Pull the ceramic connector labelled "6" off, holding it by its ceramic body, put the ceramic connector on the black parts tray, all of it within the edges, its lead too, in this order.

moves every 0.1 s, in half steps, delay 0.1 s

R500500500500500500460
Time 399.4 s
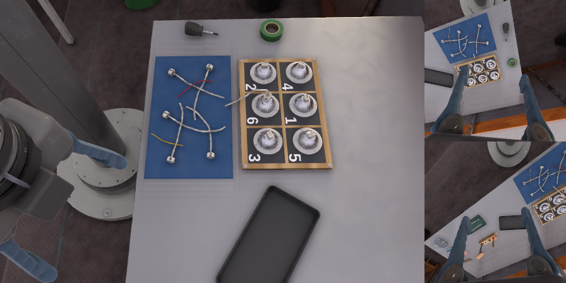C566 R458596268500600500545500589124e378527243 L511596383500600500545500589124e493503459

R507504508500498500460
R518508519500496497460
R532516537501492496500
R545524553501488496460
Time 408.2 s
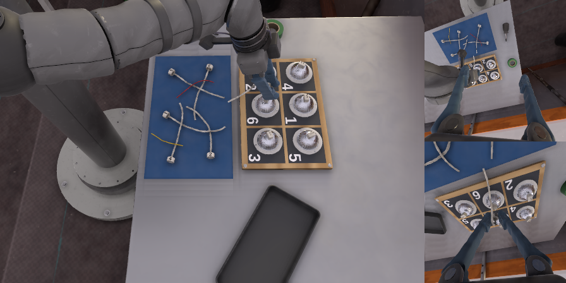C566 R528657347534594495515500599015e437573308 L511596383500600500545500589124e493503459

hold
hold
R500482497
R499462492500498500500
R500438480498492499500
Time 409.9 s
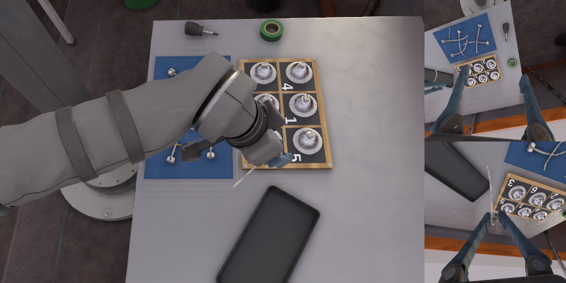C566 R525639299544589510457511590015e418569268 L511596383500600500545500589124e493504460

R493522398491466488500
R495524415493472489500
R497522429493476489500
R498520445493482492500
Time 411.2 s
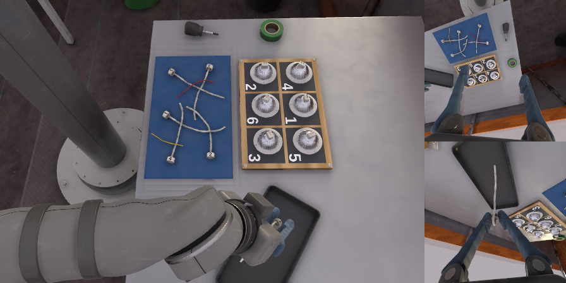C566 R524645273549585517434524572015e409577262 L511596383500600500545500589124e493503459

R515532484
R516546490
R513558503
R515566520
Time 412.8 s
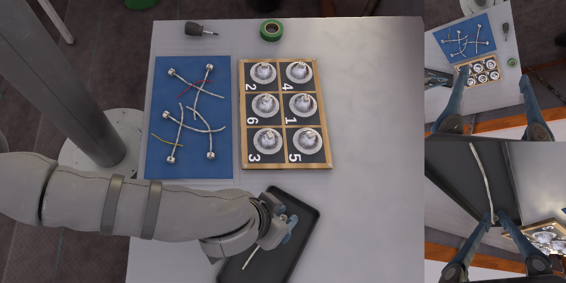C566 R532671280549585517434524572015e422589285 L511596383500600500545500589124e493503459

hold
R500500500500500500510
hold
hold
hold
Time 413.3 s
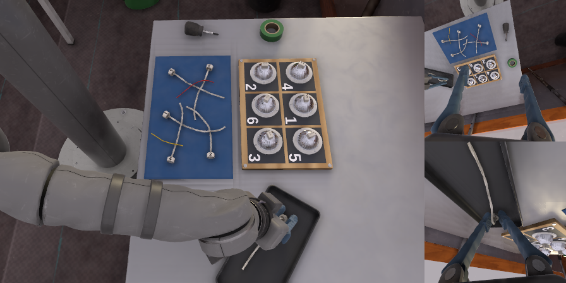C566 R532672280549585517434524572020e422589285 L511596383500600500545500589124e493503459

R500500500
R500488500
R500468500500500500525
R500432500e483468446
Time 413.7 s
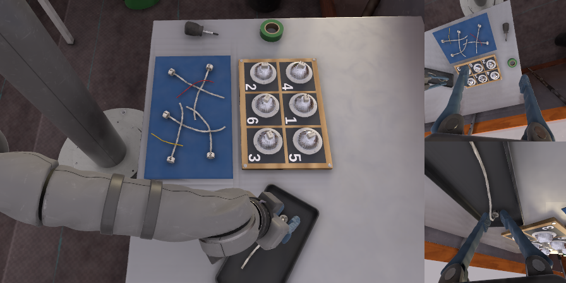C566 R532670280549585517434524572031e422589284 L511596383500600500545500589124e493503460

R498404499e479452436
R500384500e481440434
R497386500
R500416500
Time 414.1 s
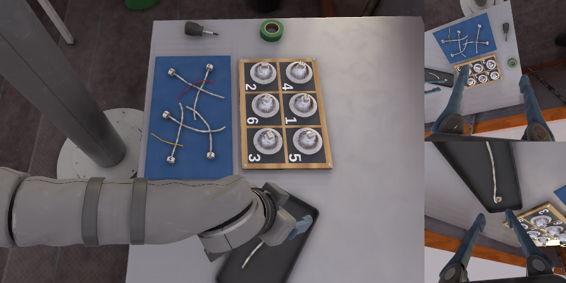C566 R532655280550585517435524572050e418582274 L511596383500600500545500589124e493504460

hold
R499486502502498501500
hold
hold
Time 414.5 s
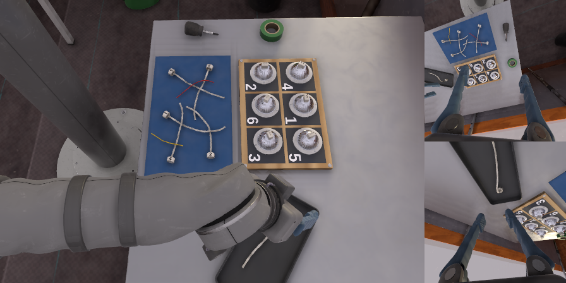C566 R532647280549585517434524572050e417577270 L511596383500600500545500589124e493503460

hold
hold
hold
hold
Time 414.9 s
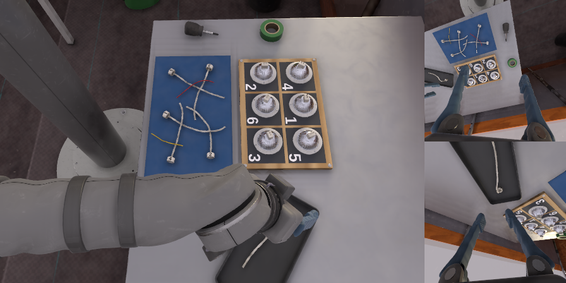C566 R532647280549585517434523571050e417577270 L511596383500600500545500589124e493503459

hold
hold
hold
hold
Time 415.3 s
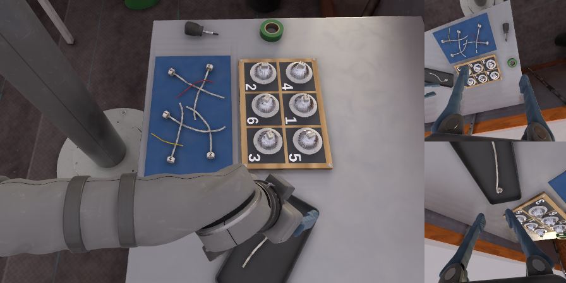C566 R532647280549585517434523571050e417577270 L511596383500600500545500589124e493503459

hold
hold
hold
hold
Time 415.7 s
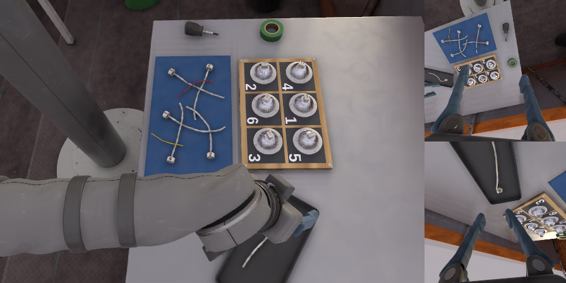C566 R532647280549585517434523571050e417577270 L511596383500600500545500589124e493503459

done
